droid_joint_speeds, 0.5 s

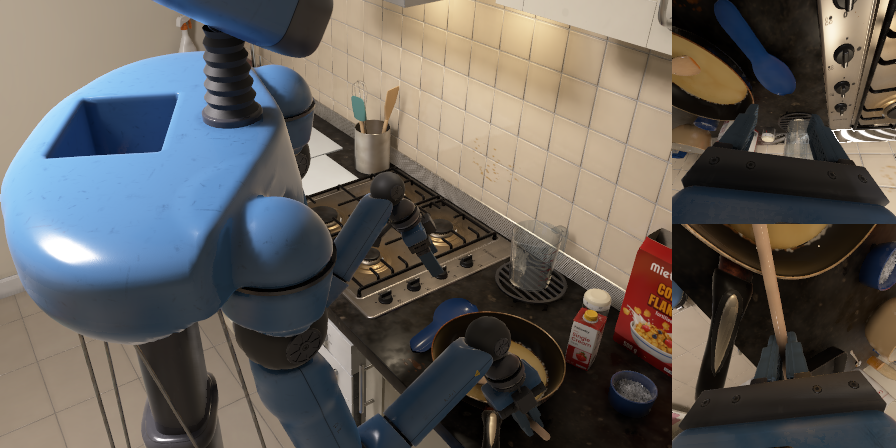R joints -30 8 109 -17 -97 98, 512 -42 99, 43 -9 -90, 87 31 38, 12. L joints 38 -2 134 20 -107 -30, 415 386 167, 49 -2 -87, 4 100 0, 70. Torso joints 789. Base. Camera 108 -810 1066, 6 84 -55, 100 -8 -2

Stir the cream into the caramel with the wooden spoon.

[0.00, 0.00, 0.00, 0.00, 0.00, 0.00, 1.00, 0.00, 0.00, 0.00, 0.00, 0.00, 0.00, 0.26, 0.000, 0.000, 0.000, 0.000]
